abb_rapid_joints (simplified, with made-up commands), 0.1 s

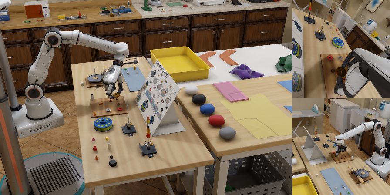R joints 20 21 91 -66 115 101, 482 -278 55, 2 -5 -100, -89 -45 0, 21, tips 24 37 154, 24 97 156, 9 62 90, -14 59 80, -31 58 73. Torso joints 383. Base. Camera -260 -1877 999, 45 75 -48, 85 -52 -2
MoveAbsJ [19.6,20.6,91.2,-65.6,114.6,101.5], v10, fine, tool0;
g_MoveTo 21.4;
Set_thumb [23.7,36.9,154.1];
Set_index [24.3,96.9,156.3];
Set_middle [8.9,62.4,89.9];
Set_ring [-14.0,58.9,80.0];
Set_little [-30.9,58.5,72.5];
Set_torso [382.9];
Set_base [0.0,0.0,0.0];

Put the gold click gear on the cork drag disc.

MoveAbsJ [14.4,17.4,93.3,-66.1,118.1,101.8], v300, fine, tool0;
g_MoveTo 6.4;
Set_thumb [24.0,40.6,153.1];
Set_index [24.5,93.4,154.9];
Set_middle [8.9,63.7,88.8];
Set_ring [-14.2,59.9,79.4];
Set_little [-30.5,59.1,72.5];
Set_base [-0.1,0.0,0.0];
